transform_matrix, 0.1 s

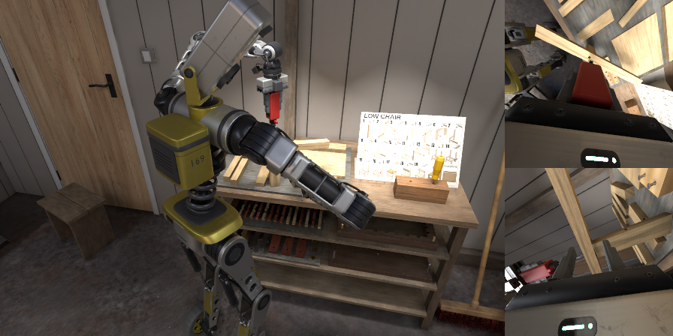R 393 -28 943, 48 88 3, -16 12 -98, 50. L 388 61 1138, 0 -2 -100, 97 -23 0, 42. Base. Camera -480 -765 1620, 57 63 -53, 72 -69 -4
right matrix: 0.863 -0.159 0.479 0.393 -0.465 0.118 0.877 -0.028 -0.196 -0.980 0.028 0.943; gripper: 0.050
left matrix: 0.229 0.973 -0.004 0.388 0.973 -0.229 -0.018 0.061 -0.018 0.001 -1.000 1.138; gripper: 0.042
base: 0.000 0.000 0.000

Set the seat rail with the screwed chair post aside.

right matrix: 0.765 -0.431 0.478 0.381 -0.403 0.258 0.878 -0.032 -0.502 -0.865 0.024 0.915
left matrix: 0.229 0.973 -0.004 0.388 0.973 -0.229 -0.018 0.061 -0.018 0.000 -1.000 1.139; gripper: 0.032
